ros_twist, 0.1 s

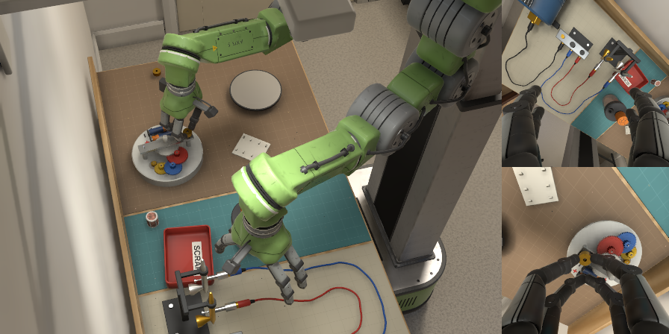R 510 -48 84, 6 -6 -100, 73 68 0, 14, tips 18 -15 146, 18 15 146, -18 4 147, -18 -6 147. L 455 415 271, 0 0 -100, 60 -80 0, 126, tips 18 74 147, 18 -74 147, -18 -74 147, -18 74 147. Base. Camera 616 911 1347, -15 -54 -83, -97 26 1

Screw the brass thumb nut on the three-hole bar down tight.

right_twist: {linear: {x: -0.027, y: -0.006, z: 0.001}, angular: {x: -0.02, y: -0.02, z: -2.13}}
right_gripper: {position: 0.000}
right_thumb: {thumb_x: 0.000, thumb_y: 0.000, thumb_z: 0.000}
right_index: {index_x: 0.000, index_y: 0.000, index_z: 0.000}
right_middle: {middle_x: 0.000, middle_y: 0.000, middle_z: 0.000}
right_ring: {ring_x: 0.000, ring_y: 0.000, ring_z: 0.000}
left_twist: {linear: {x: 0.000, y: 0.000, z: 0.000}, angular: {x: 0.00, y: 0.00, z: 0.00}}
left_gripper: {position: 0.126}
left_thumb: {thumb_x: 0.000, thumb_y: 0.000, thumb_z: 0.000}
left_index: {index_x: 0.000, index_y: 0.000, index_z: 0.000}
left_middle: {middle_x: 0.000, middle_y: 0.000, middle_z: 0.000}
left_ring: {ring_x: 0.000, ring_y: 0.000, ring_z: 0.000}
cmd_vel: {linear: {x: 0.000, y: 0.000}, angular: {z: 0.00}}
